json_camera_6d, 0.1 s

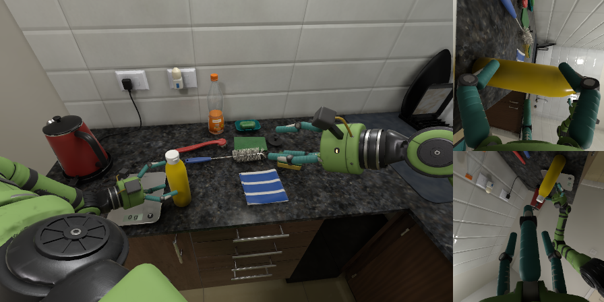R 116 -9 434, -72 -4 69, 3 100 9, 58. L -183 93 661, 79 -23 56, -15 -97 -18, 102. Camera 1441, 0 -75 -66
{"right": {"position": [0.116, -0.009, 0.434], "rotation": [0.691, -0.082, 0.718, 0.026, 0.996, 0.089], "gripper": 0.058}, "left": {"position": [-0.183, 0.093, 0.661], "rotation": [-0.591, -0.061, 0.805, -0.150, -0.972, -0.183], "gripper": 0.102}}

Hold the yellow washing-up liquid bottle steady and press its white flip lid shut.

{"right": {"position": [0.115, -0.009, 0.433], "rotation": [0.691, -0.082, 0.718, 0.026, 0.996, 0.089], "gripper": 0.097}, "left": {"position": [-0.223, 0.105, 0.631], "rotation": [-0.588, -0.060, 0.807, -0.149, -0.972, -0.181], "gripper": 0.102}}
